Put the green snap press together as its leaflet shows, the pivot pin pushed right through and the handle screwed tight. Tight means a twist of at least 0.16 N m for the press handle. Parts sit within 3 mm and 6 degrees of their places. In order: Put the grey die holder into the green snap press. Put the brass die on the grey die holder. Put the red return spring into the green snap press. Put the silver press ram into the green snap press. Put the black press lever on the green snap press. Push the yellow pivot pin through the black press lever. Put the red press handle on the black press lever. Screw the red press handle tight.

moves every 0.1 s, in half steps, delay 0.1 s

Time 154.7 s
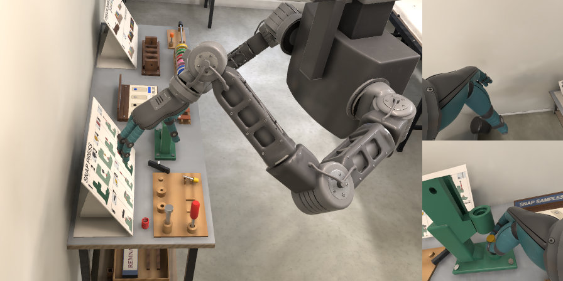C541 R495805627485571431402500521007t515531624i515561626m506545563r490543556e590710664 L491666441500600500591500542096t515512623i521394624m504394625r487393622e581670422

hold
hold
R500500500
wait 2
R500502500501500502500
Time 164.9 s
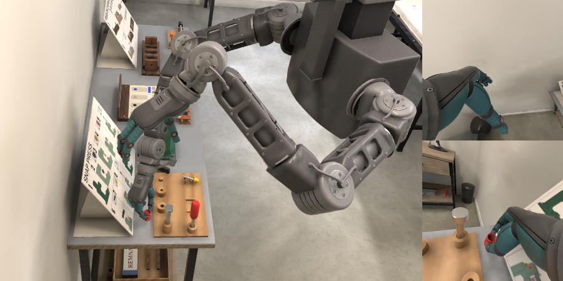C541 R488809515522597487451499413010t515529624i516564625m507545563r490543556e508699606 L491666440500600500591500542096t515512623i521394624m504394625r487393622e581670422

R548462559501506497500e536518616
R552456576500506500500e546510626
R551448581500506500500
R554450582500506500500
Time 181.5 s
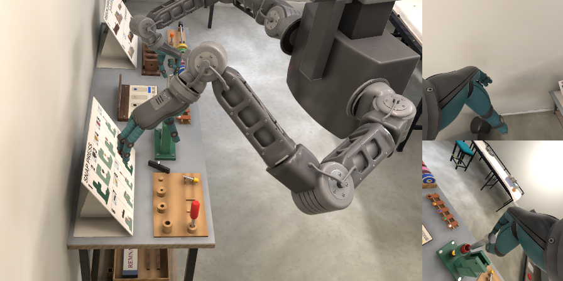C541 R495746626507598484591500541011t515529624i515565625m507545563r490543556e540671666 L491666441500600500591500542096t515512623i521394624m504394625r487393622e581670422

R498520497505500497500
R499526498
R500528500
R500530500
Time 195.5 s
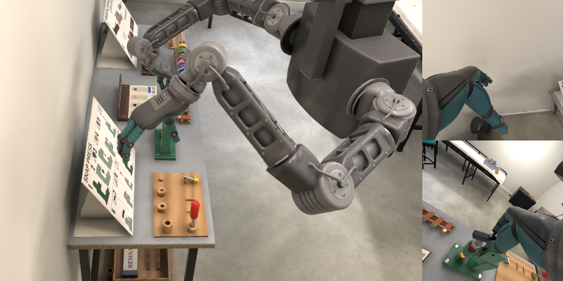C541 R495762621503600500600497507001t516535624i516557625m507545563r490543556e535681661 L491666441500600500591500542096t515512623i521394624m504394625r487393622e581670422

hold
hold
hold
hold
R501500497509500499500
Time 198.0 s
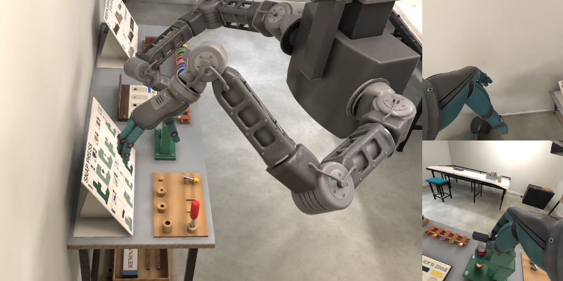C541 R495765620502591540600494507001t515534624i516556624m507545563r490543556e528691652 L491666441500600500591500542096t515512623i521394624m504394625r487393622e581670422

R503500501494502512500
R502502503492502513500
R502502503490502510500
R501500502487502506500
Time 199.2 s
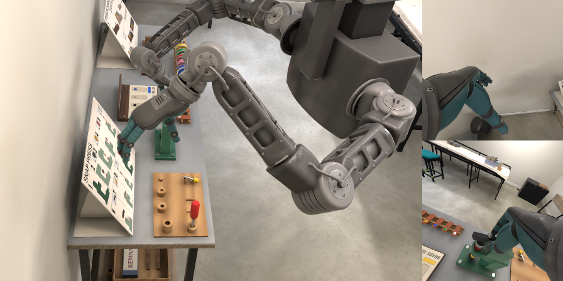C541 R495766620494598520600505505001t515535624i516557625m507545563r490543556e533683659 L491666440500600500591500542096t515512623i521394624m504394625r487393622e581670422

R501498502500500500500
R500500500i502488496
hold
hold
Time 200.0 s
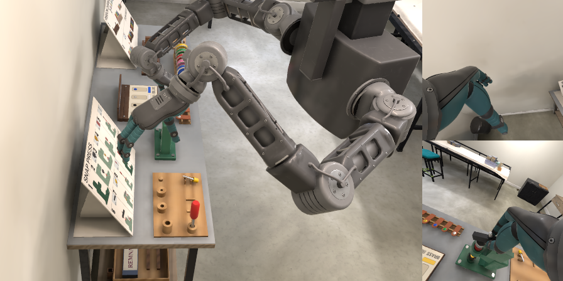C541 R495766621495598520600504506001t515535624i516557625m507545563r490543556e533683659 L491666441500600500591500542096t515512623i521394624m504394625r487393622e581670422

R497502499499498491500
R498504501494498495500
R499506503491498497500
R499508503490500500500
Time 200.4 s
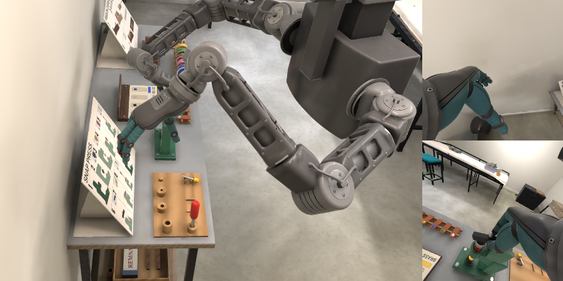C541 R495767620501598518600498507001t515535624i516557625m507545563r490543556e532686658 L491666440500600500591500542096t515512623i521394624m504394625r487393622e581670422

R499508503490500500500
R499506503487500499500
R499508503487500499500
R500508500492500498500
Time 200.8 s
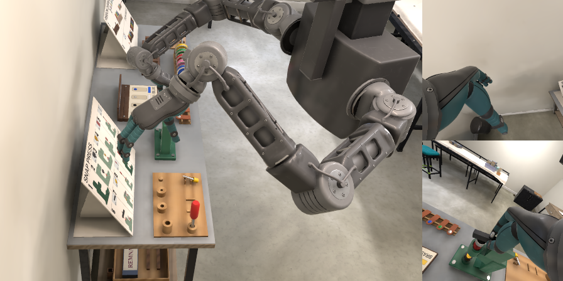C541 R495769621502600510600498508001t515535624i516557625m507545563r490543556e533684659 L491666441500600500591500542096t515512623i521394624m504394625r487393622e581670422

R500506500494500499500
R500502500
hold
hold
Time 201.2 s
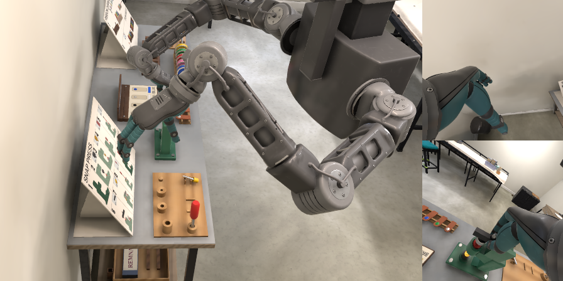C541 R495770621502600506600497508001t515535624i516557625m507545563r490543556e533684659 L491666441500600500591500542096t515512623i521394624m504394625r487393622e581670422

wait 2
Rt500507498i501493498
Rt500501500i500499500
Rt500498500i500502500
Rt500496500i500504500
Rt500493500i499508500m500500502r500499501
Rt500493500i499508500m500499505r500499505
Rt500496500i499505500m500499504r500499505
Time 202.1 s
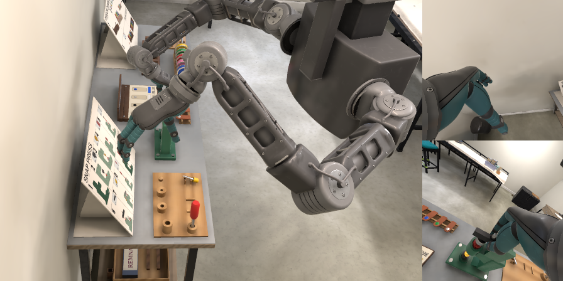C541 R495770621502600506600497508007t515531624i516561626m507545563r490543556e533684659 L491666441500600500591500542096t515512623i521394624m504394625r487393622e581670422

Rm500499507r500499505
R500498500r500499505
R500490500m500500505r500499505
R501478494
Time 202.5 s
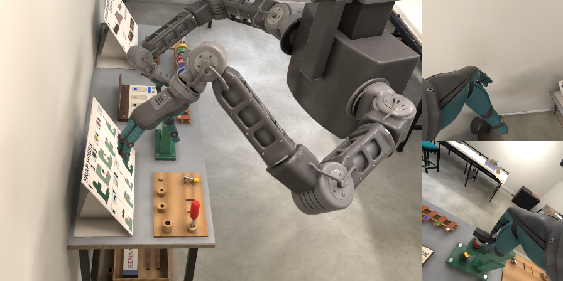C541 R495769621502600506600497508013t515527624i515567626m507543571r490541563e533684659 L491666441500600500591500542096t515512623i521394624m504394625r487393622e581670422

R503464491500504500500m499500502
R510460479498510501500t500495500i500505500
R517466461495520503500
R527476445495530506500m500500501
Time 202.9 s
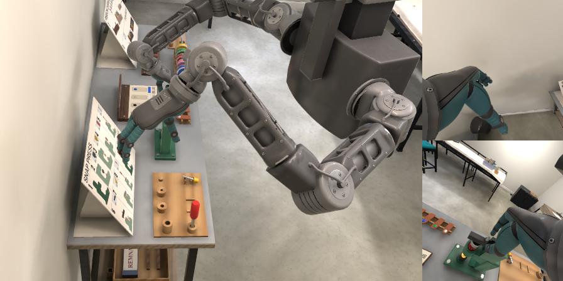C541 R496763619502600506600498504014t515526624i515567626m506543573r490541566e534681660 L491666441500600500591500542096t515512623i521394624m504394625r487393622e581670422

R532486437495536506500
R533496436492538506500
R534508437492538506500
R536522439492538506500
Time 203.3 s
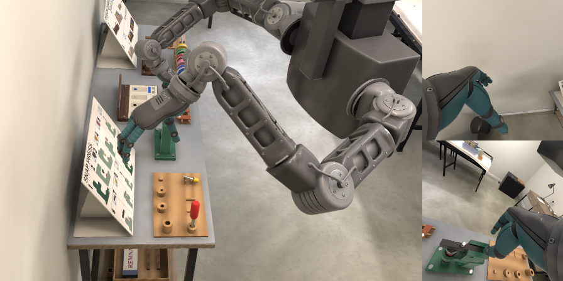C541 R503760604498600501597502477020t515522624i515571626m506543574r490541566e537677663 L491666441500600500591500542096t515512623i521394624m504394625r487393622e581670422

R535536442491538508500
R535544444491538508500
R535548449492538506500
R534552450492536506500
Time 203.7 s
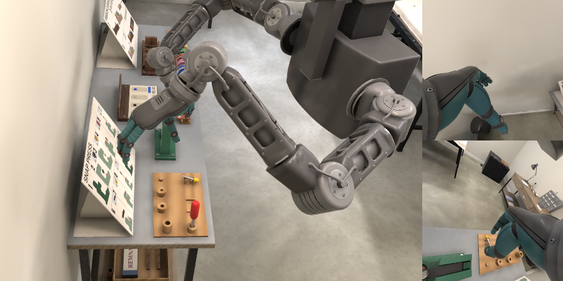C541 R510767592492600497587505451020t515522624i515571626m506543574r490541566e539677664 L491666441500600500591500542096t515512623i521394624m504394625r487393622e581670422

R533554453491536508500
R533556456491538508500
R533560460491538508500
R533564463493538507500
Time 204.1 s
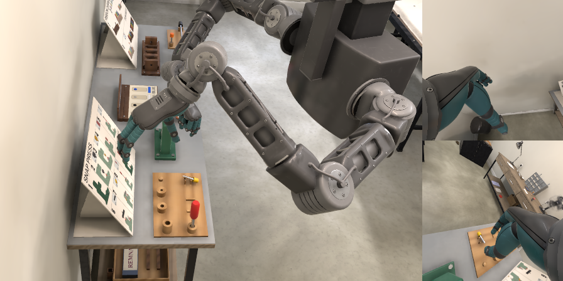C541 R516779582486599495570506429020t515522624i515571626m506543574r490541566e540680664 L491666441500600500591500542096t515512623i521394624m504394625r487393622e581670422

R530566467493538507500
R528568471491538508500
R529570472492536510500
R529568472494536509500
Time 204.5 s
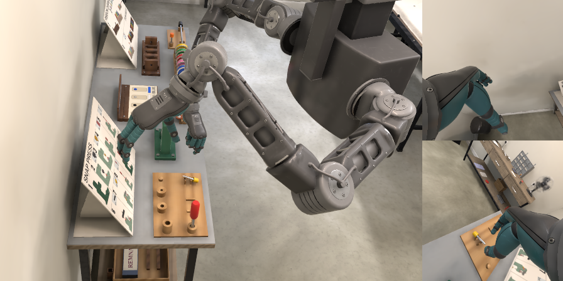C541 R522791576481598494551505414020t515522624i515571626m506543574r490541566e540685663 L491666441500600500591500542096t515512623i521394624m504394625r487393622e581670422

R527564472493534507500e526562492
R526560475492532506500e547572494
R526556477493528505500e565576496
R520548479495526506500e575574496 L500500500
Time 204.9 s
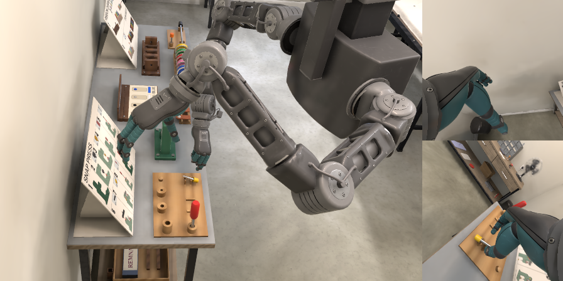C541 R528806569474596495525501403020t515522624i515571626m506543574r490541566e549702661 L491666441500600500591500542096t515512623i521394624m504394625r487393622e582670422

R513536486496520505500e573560496
R508526494498514504500
R503516498499508503500
R502508499501504502500
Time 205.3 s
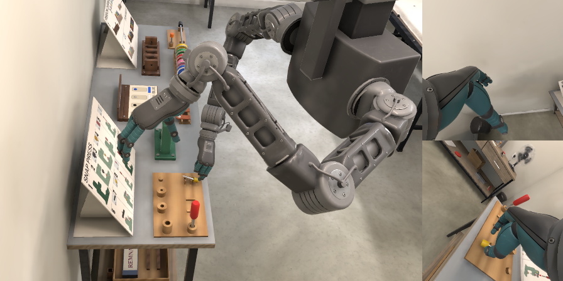C541 R531813567471596496512499401020t515522624i515571626m506543574r490541566e561711660 L491666441500600500591500542096t515512623i521394624m504394625r487393622e582670422

hold
R500500500
hold
hold
hold
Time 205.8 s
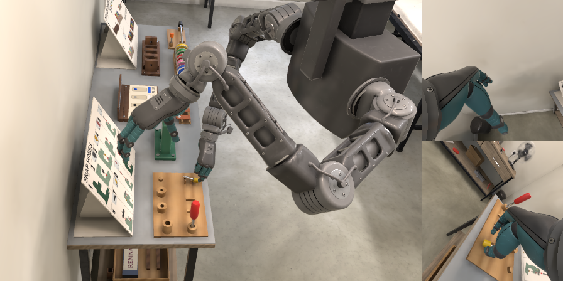C541 R531813567471596497511500401020t515522624i515571626m506543574r490541566e561712660 L491666441500600500591500542096t515512623i521394624m504394625r487393622e582670422

R496506498e501506497
R493514497501496497500e493508493
R492520498
R489522498501496497500
R492522498
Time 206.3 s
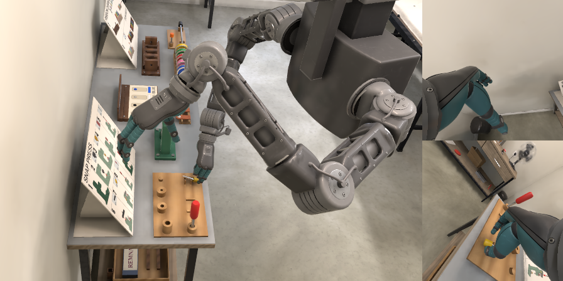C541 R530817566472596496513500401020t515522624i515571626m506543574r490541566e559714658 L491666441500600500591500542096t515512623i521394624m504394625r487393622e581670422

R490520500t500505500i500494500
R496516501
R497510499i500494500
R500504500t500504500i500494500
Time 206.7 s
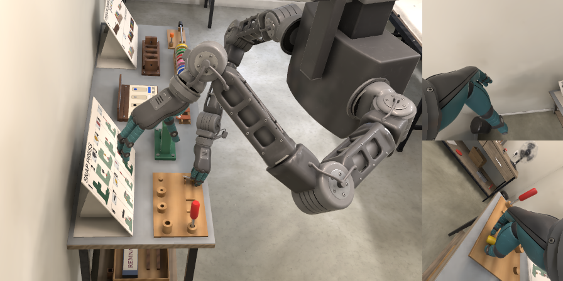C541 R528820566473596496514500401014t515526624i515567626m506543574r490541566e557715656 L491666441500600500591500542096t515512623i521394624m504394625r487393622e581670422

Rt500503500i500494500
Rt500503500i501493499
R499504503t500504500i501492499
Rt500504500i501492499
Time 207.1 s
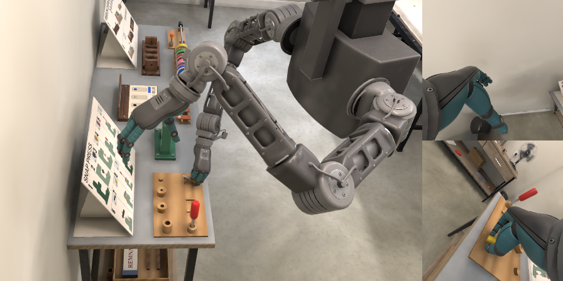C541 R528820566473596496514500401008t515529624i515562626m506543574r490541566e557715656 L491666440500600500591500542096t515512623i521394624m504394625r487393622e581670422

Rt500501500
Rt500503499i501495498
Rt501510497i502490496m500500498r500500498
Rt501516495i503484494m500500497r500500497
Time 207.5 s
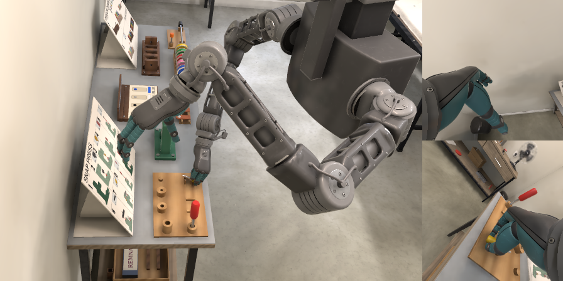C541 R528820566473596496514499401007t515530625i515560626m506543574r490541566e557715656 L491666440500600500591500542096t515512623i521394624m504394625r487393622e581670422

Rt501517495i503483494
Rt501516495m500500497r500500497
R502496503m500500497r500500497
R502488503m500500497
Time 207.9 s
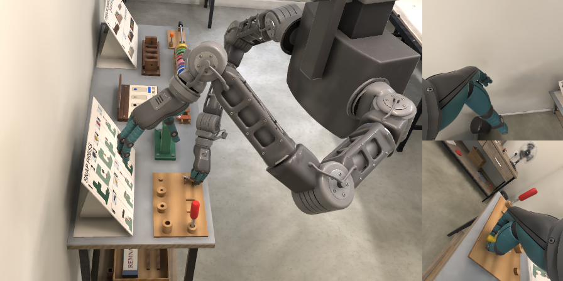C541 R528820566473596496514499401004t516532624i516559625m506543571r490541563e557715656 L491666440500600500591500542096t515512623i521394624m504394625r487393622e581670422

R499472503t501513496i502487495m500500497r500500497
R497458502502500499500t501508498i501492497m500500497
R492448520504502495500t501506498i500494498m500500497r500501497
R487442541506502491500t501507498m500500497
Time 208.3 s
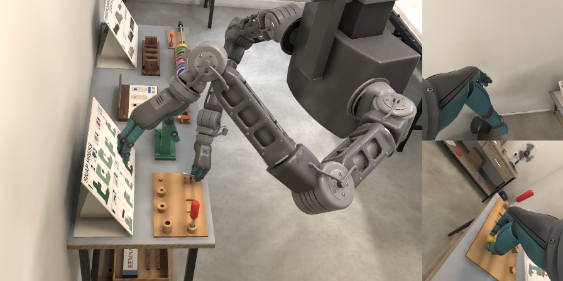C541 R528814567473596497514501401005t515531624i516559625m506544567r490541559e557710660 L491666441500600500591500542096t515512623i521394624m504394625r487393622e581670422

R478440564510502486500i501492498
R476438575512504482500t501508498m500501498r500501499
R478436581514506481500t502510497i502491497m500501498
R483434580514506481500t502512497i502489496r500501499
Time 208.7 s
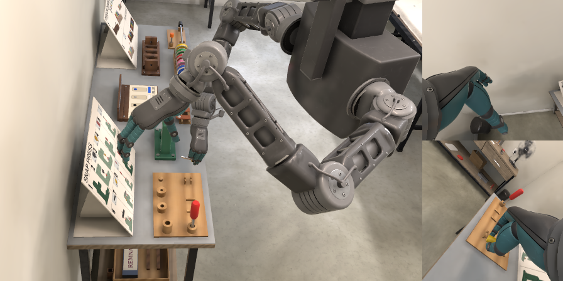C541 R525803579482598503512505401006t515531624i516559626m506544565r490542557e550695665 L491666441500600500591500542096t515512623i521394624m504394625r487393622e581670422

R488430574512504479500t502513496i502488495
R493426571512504479500t502515496i502487495
R492426569512504479500t502516495i502485495
R486430568512504482500e492400491
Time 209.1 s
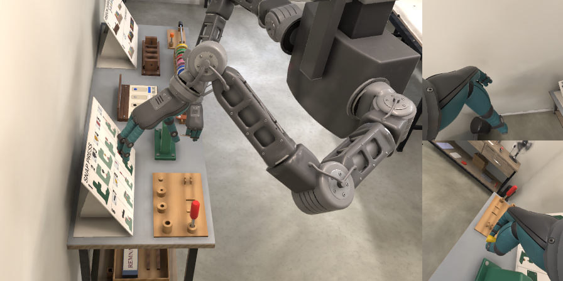C541 R523786597498599514510515402005t515531624i517558625m506545563r490543556e542664667 L491666441500600500591500542096t515512623i521394624m504394625r487393622e581670422

R481436567512504482500e502418492
R478442564510506483500i502485494e512434496
R480452552509504484500e508452494
R486464539506504488500t502513496i501487495e508468497
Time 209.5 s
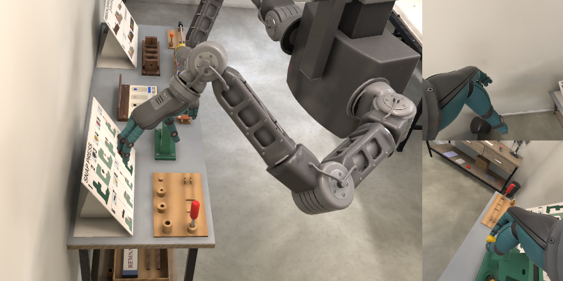C541 R519773611510597522509521403005t515531624i517558625m506545563r490543556e543649665 L491666441500600500591500542096t515512623i521394624m504394625r487393622e581670422

R493480522t502509498i501493498m500501499r500500499
R496492512502500496500t502507498i501494498
Ri501494498m500500501r499500500
R500500500t501507498r500500501
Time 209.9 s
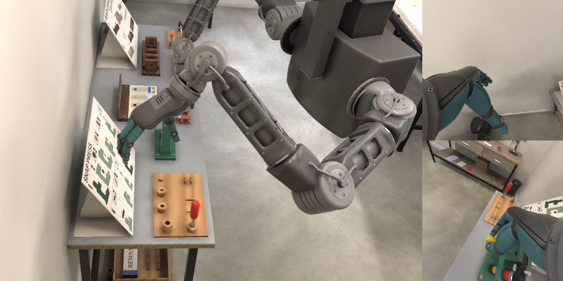C541 R517769616515596524510523403006t516531624i516559625m506546562r490543556e544647665 L491666441500600500591500542096t515512623i521394624m504394625r487393622e582670422

hold
hold
hold
R497500499501500502500
R494502499501498504500
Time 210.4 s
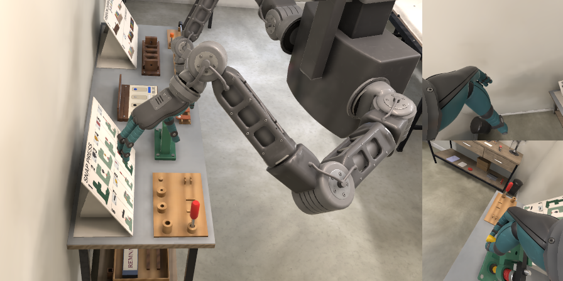C541 R517769616515596525510523403006t516531624i516559625m506545564r490543557e544647665 L491666441500600500591500542096t515512623i521394624m504394625r487393622e582670422

R492502498499494506500
R489502498499494506500
R489502498499494506500
R490502500501494504500
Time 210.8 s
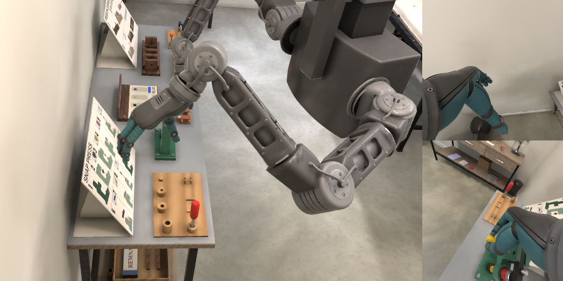C541 R515770615510596525512524404006t516531624i516559625m506545564r490543557e544648665 L491666441500600500591500542096t515512623i521394624m504394625r487393622e582670422

R490502500499496503500
R489500498
R489500498
R487500499
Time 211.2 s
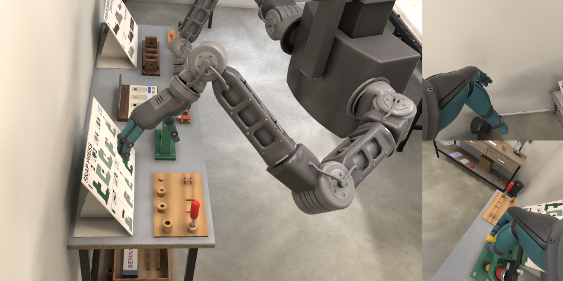C541 R513770615508597525514523404006t516531624i516559625m506545564r490543557e543649666 L491666441500600500591500542096t515512623i521394624m504394625r487393622e582670422

R487500499
R487500499
R490500500
R490500500
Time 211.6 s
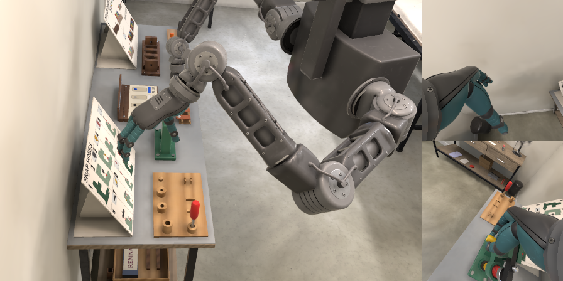C541 R510770615508597525514523404006t516531624i516559625m506545564r490543557e543651666 L491666441500600500591500542096t515512623i521394624m504394625r487393622e582670422

R487500499
R487500499
R489500498
R489500498
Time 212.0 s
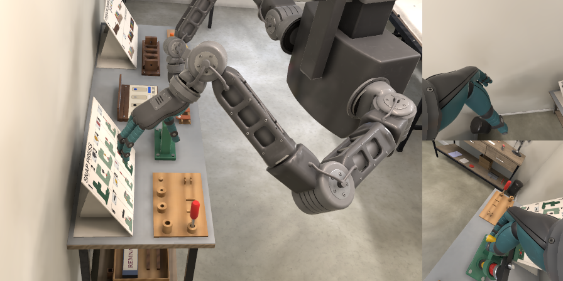C541 R508770615508597525514523404006t516531624i516559625m506545564r490543557e543653666 L491666441500600500591500542096t515512623i521394624m504394625r487393622e582670422

R487500499501498502500
R487498499t500507498
R489498498500500500500
R489500498
